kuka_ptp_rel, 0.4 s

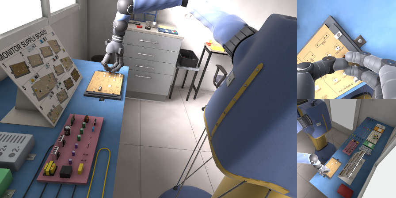R joints 121 64 -126 117 -69 8 -91, 677 -415 42, 10 11 -99, -60 -78 -15, 0, tips 0 -8 158, 15 6 160, -15 6 160. Torso joints 577. Camera 427 577 531, 0 -84 -53, -98 -11 17

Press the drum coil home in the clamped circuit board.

PTP_REL {A1 -0.43, A2 -0.51, A3 0.11, A4 -0.29, A5 0.34, A6 -0.07, A7 0.23}
SET_thumb({thumb_x 0.0, thumb_y 1.6, thumb_z -1.0})
SET_index({index_x 0.0, index_y -1.5, index_z -0.9})
SET_middle({middle_x 0.0, middle_y -1.6, middle_z -0.9})
